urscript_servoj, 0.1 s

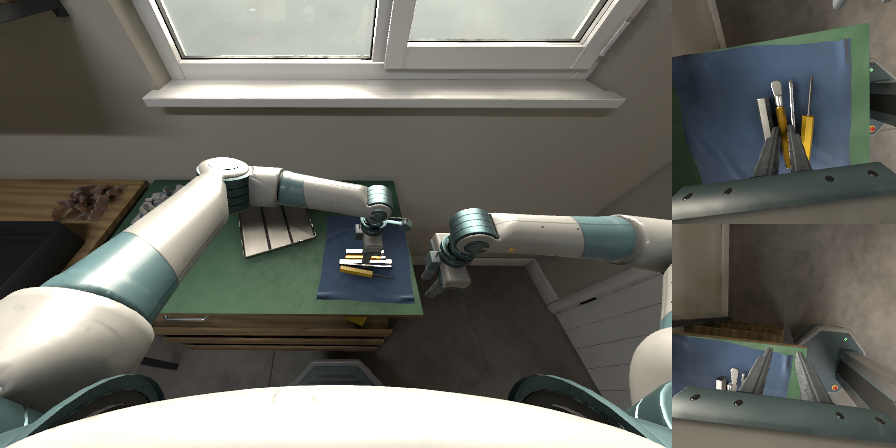R joints 67 58 -93 139 -115 84 -6, 383 -263 81, 0 0 -100, -100 4 0, 42. L joints 74 3 -101 94 73 -80 3, 498 -99 36, 0 0 -100, -100 2 0, 14. Torso joints 772. Base. Head 0 52. Camera 131 -2 689, 61 0 -79, 0 -100 0
servoj([1.1771, 1.0196, -1.6256, 2.4184, -2.0023, 1.4734, -0.1058]) # right
rq_move(170) # right
servoj([1.2982, 0.0590, -1.7573, 1.6397, 1.2744, -1.3959, 0.0445]) # left
rq_move(227) # left
set_torso([0.772])
set_base([0.000, 0.000, 0.0000])
set_head([0.0010, 0.9079])

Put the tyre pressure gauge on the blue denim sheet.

servoj([1.2903, 0.0591, -1.7618, 1.6374, 1.2640, -1.3894, 0.0446]) # left
rq_move(232) # left
set_head([0.0038, 0.9071])
